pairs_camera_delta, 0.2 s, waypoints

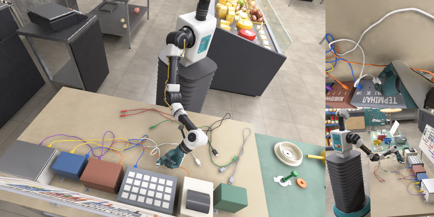R -16 273 888, -91 36 -18, 12 67 73, 0, tips 15 36 124, 16 58 126, 7 45 63, -11 43 56, -23 42 51. Base. Camera 910, 7 -65 -75

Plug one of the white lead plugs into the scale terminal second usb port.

position x=-18 y=+19 z=-6 rotation rx=+0.6 ry=-3.7 rz=+1.9 grip=-1 thumb thumb_x=+2 thumb_y=+16 thumb_z=-6 index index_x=+3 index_y=-17 index_z=-7 middle middle_x=+0 middle_y=+0 middle_z=+1 ring ring_x=+1 ring_y=+0 ring_z=+0 little little_x=+0 little_y=+0 little_z=+0 | base forward=+0 left=+0 turn_left=+0.0
